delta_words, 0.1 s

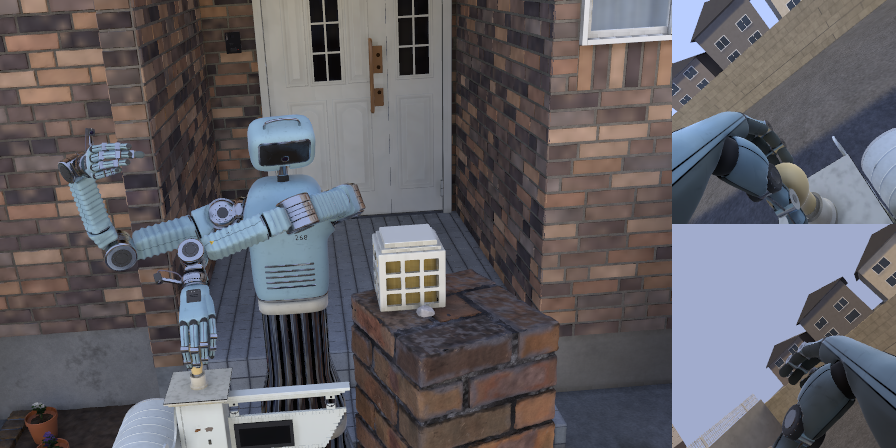R -515 385 1638, 100 2 7, 7 -32 -95, 108, tips 16 23 126, 25 155 127, 7 155 127, -11 156 122, -28 156 103. L -381 826 1432, 0 100 -1, -17 1 99, 62, tips 16 -49 128, 25 -128 128, 7 -128 128, -11 -129 123, -28 -132 107. Camera 2122, -2 34 94, 100 6 0

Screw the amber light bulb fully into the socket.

R right 2 tipaway 0 L right 1 down 1 away 2 ccw 5 tipright 1 close 1t500500500i500500500m500500500r500500500l500500500
